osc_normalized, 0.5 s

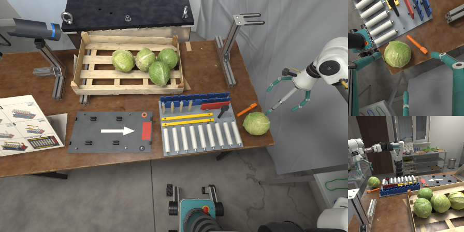R 578 -303 195, -9 9 -99, 67 -73 -13, 145, tips 0 -79 200, 68 40 200, -68 40 200. Base. Camera 191 193 868, 41 -2 -91, 2 -100 3

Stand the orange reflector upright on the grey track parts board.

[0.148, 0.142, -0.152, 0.186, 0.152, -0.101, -0.18, 0.000, 0.118, 0.000, -0.096, -0.056, 0.000, 0.096, -0.056, 0.000, 0.000, 0.000, 0.000]
